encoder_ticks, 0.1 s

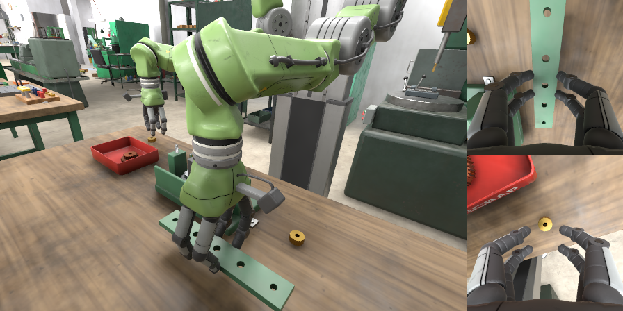R joints 35 -33 70 62 138 123 -147, 365 -396 888, 0 0 -100, -36 -93 0, 45, tips 18 -31 146, 18 31 146, -18 30 146, -18 -30 147. L joints -5 34 23 35 144 111 -31, 642 145 901, 0 0 -100, 100 -1 0, 34, tips 18 25 146, 18 -25 146, -18 -25 146, -18 25 145. Torso joints 797. Base. Camera 832 311 1176, -72 -54 -44, -61 79 3
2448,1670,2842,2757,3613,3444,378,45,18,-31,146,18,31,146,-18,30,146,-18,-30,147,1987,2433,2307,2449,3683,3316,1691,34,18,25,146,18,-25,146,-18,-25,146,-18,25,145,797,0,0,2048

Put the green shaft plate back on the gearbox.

2448,1671,2841,2757,3614,3443,379,46,19,-30,146,18,31,146,-18,30,146,-18,-30,147,1968,2368,2416,2487,3614,3442,1640,19,18,4,138,18,5,134,-18,5,134,-18,-4,133,797,0,0,2048
